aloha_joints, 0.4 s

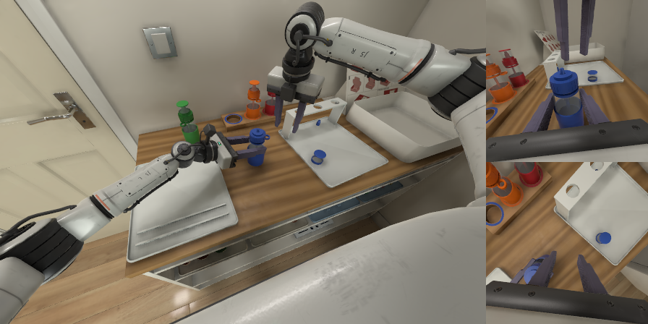R joints 95 51 -83 96 -96 102 97, 508 -312 1023, 11 -14 -98, -80 -60 -1, 50. L joints 59 8 -76 68 -60 27 -65, 530 -224 945, 14 -95 -27, -99 -15 0, 57. Torso joints 374. Base. Head -20 49. Camera 144 -27 1340, 62 -23 -75, -34 -94 0
[1.036, 0.139, -1.330, 1.190, -1.047, 0.467, -1.142, 0.44, 1.664, 0.897, -1.449, 1.679, -1.674, 1.776, 1.685, 0.39, 0.374, 0.000, 0.000, 0.000, -0.351, 0.849]

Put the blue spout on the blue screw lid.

[1.035, 0.139, -1.330, 1.189, -1.047, 0.467, -1.142, 0.37, 1.567, 1.193, -1.481, 1.784, -1.893, 1.520, 1.207, 0.24, 0.374, 0.000, 0.000, 0.000, -0.351, 0.849]
